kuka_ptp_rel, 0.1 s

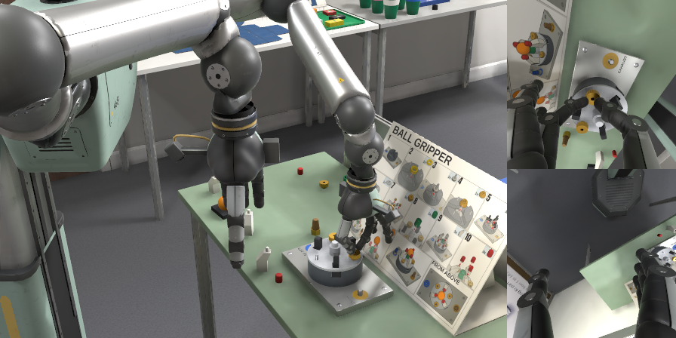R joints 151 62 -130 138 -82 29 69, 362 -302 396, 0 0 -100, 0 100 0, 126, tips 0 -75 145, 23 74 147, 0 74 147, -23 74 147. L joints 98 4 -137 77 -47 18 -154, 564 82 97, -4 3 -100, -77 -64 1, 7, tips 0 13 144, 23 -78 145, 0 -12 146, -23 -78 145. Torso joints 809. Base. Camera 440 -1092 897, -6 88 -46, 100 5 -4

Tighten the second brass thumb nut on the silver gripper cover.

R: PTP_REL {A1 -0.11, A2 -0.14, A3 0.01, A4 -0.12, A5 0.08, A6 -0.01, A7 0.01}
L: PTP_REL {A1 -0.06, A2 -0.02, A3 -0.04, A4 -0.15, A5 0.03, A6 0.09, A7 -0.09}
L: GRIP(0.0)
L: SET_thumb({thumb_x 0.0, thumb_y 3.8, thumb_z 2.0})
L: SET_middle({middle_x 0.0, middle_y -5.2, middle_z 2.3})
